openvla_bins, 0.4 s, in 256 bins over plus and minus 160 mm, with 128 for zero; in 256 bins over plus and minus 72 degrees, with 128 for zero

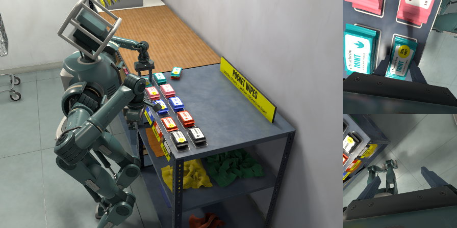R -128 66 1304, -1 81 58, -14 58 -80, 110. L -155 -200 2072, 4 88 47, -94 19 -28, 52. Base. Camera 1065, 1 -81 -58

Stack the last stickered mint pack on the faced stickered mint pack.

128 128 128 128 128 128 255 128 120 122 128 128 128 169 128 128 128
